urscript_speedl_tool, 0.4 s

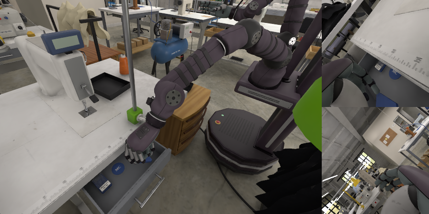R 295 94 1090, -95 -5 -31, -31 -11 94, 114, tips 15 -24 137, 21 109 141, 4 109 141, -13 110 136, -28 111 118. L -48 472 281, 6 99 -13, 83 2 56, 27, tips 15 -8 139, 15 -65 140, 6 -35 75, -9 -32 66, -23 -33 59. Camera 1196, 3 64 77, 100 -4 0

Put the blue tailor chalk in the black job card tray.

speedl(in_tool([0.000, 0.000, 0.000, 0.00, 0.00, 0.00]), a=5) # right
rq_move(0) # right
set_thumb([0.000, 0.000, 0.000]) # right
set_index([0.000, 0.000, 0.000]) # right
set_middle([0.000, 0.000, 0.000]) # right
set_ring([0.000, 0.000, 0.000]) # right
set_little([0.000, 0.000, 0.000]) # right
speedl(in_tool([-0.005, 0.000, -0.036, 0.00, 0.00, 0.00]), a=5) # left
rq_move(199) # left
set_thumb([0.000, 0.000, 0.000]) # left
set_index([0.000, 0.000, 0.000]) # left
set_middle([0.000, 0.000, 0.000]) # left
set_ring([0.000, 0.000, 0.000]) # left
set_little([0.000, 0.000, 0.000]) # left
